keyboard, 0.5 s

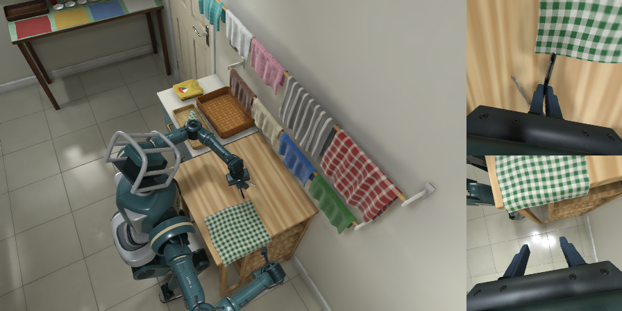R 163 1413 405, -17 94 30, 88 1 48, 60. L 83 1441 847, 15 99 4, -95 15 -27, 6. Base. Camera 1510, 3 81 59, 100 -3 0

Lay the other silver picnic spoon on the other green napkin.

L> a13 f1 s100 q4 x2
